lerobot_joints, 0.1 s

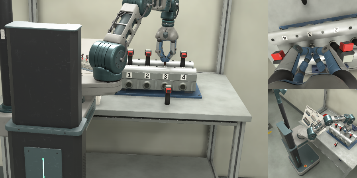R joints 73 -45 40 63 -2 78 -66, 541 -375 162, 0 1 -100, 76 64 1, 3, tips 0 -11 156, 11 0 157, 0 11 157, -11 0 157. Torso joints 578. Base. Camera -1333 -370 660, 94 7 -33, 9 -100 4
{"j1.pos": 72.6, "j2.pos": -45.5, "j3.pos": 39.5, "j4.pos": 62.6, "j5.pos": -1.7, "j6.pos": 77.8, "j7.pos": -65.5, "grip.pos": 2, "thumb_x.pos": 0.0, "thumb_y.pos": -10.9, "thumb_z.pos": 155.7, "index_x.pos": 11.2, "index_y.pos": 0.0, "index_z.pos": 156.9, "middle_x.pos": 0.0, "middle_y.pos": 10.9, "middle_z.pos": 156.8, "ring_x.pos": -10.6, "ring_y.pos": 0.0, "ring_z.pos": 156.8, "t1.pos": 577.9, "forward.pos": 0.0, "left.pos": 0.0, "turn_left.pos": 0.0}

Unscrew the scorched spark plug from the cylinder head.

{"j1.pos": 73.5, "j2.pos": -46.9, "j3.pos": 40.1, "j4.pos": 61.5, "j5.pos": -0.7, "j6.pos": 78.3, "j7.pos": -94.0, "grip.pos": 0, "thumb_x.pos": 0.0, "thumb_y.pos": 15.3, "thumb_z.pos": 137.3, "index_x.pos": -30.6, "index_y.pos": 0.0, "index_z.pos": 121.0, "middle_x.pos": 0.0, "middle_y.pos": -30.9, "middle_z.pos": 120.8, "ring_x.pos": 30.1, "ring_y.pos": 0.0, "ring_z.pos": 120.9, "t1.pos": 577.9, "forward.pos": 0.0, "left.pos": 0.0, "turn_left.pos": 0.0}
